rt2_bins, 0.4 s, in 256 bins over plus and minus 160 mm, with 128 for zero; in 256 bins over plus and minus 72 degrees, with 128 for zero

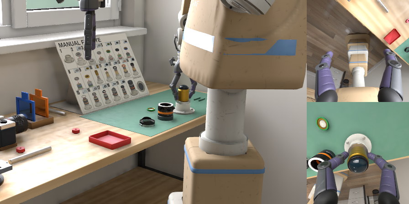R 30 -673 65, 0 0 -100, -85 -53 0, 48, tips 0 -32 146, 0 32 146. L 347 -13 351, 0 0 -100, 0 -100 0, 126, tips 0 75 146, 0 -74 147. Base. Camera 260 1179 546, -6 -96 -26, -100 5 3

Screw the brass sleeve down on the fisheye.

0 129 128 128 128 128 156 202 128 132 128 128 124 128 128 128 128 128 128 128 0 128 128 128 128 128 128 128 128 128
